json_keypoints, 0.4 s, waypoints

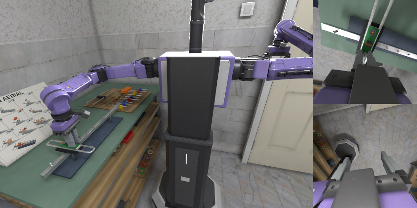R 322 -442 1067, 0 0 -100, 0 -100 0, 94. L -367 458 901, 0 0 -100, 99 15 0, 16. Base. Camera -732 -41 1315, 85 28 -45, 28 -96 -5
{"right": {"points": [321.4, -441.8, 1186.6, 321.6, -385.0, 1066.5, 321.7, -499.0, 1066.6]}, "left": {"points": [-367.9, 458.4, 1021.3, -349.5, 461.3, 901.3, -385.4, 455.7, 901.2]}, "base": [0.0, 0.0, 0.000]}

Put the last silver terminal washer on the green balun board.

{"right": {"points": [321.6, -441.9, 1186.5, 321.8, -385.0, 1066.4, 321.9, -499.0, 1066.5]}, "left": {"points": [-367.0, 457.9, 1009.4, -357.4, 460.2, 889.4, -377.2, 457.3, 889.4]}, "base": [0.7, 0.0, 0.000]}
